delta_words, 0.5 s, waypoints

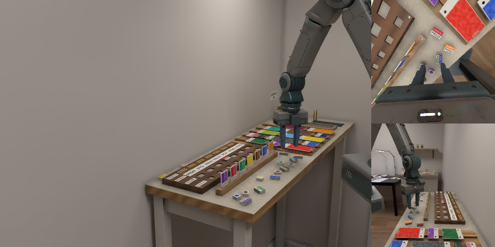R 362 439 1369, 0 100 -1, 98 1 18, 38. Base. Camera 491, -1 25 97, 100 2 0

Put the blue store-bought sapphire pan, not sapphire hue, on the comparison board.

R right 18 down 37 away 1 cw 4 B500500500
